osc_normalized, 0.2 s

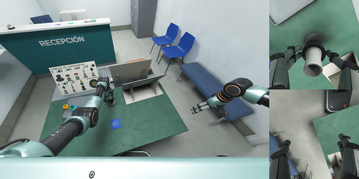R 382 -448 288, 0 0 -100, 0 100 0, 126, tips 0 -75 146, 12 74 147, -12 74 147. L 604 232 87, -1 0 -100, 94 -35 -1, 63, tips 0 41 145, 12 -40 146, -12 -40 146. Base. Head 0 52. Camera 129 -2 834, 61 0 -79, 0 -100 0

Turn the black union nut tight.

[0.000, 0.000, 0.000, 0.000, 0.000, 0.000, -1.00, 0.000, 0.000, 0.000, 0.000, 0.000, 0.000, 0.000, 0.000, 0.000, 0.002, 0.000, 0.001, 0.000, 0.002, 0.115, -0.02, 0.000, 0.000, 0.000, 0.000, 0.000, 0.000, 0.000, 0.000, 0.000, 0.000, 0.000, 0.000, 0.000, 0.000]
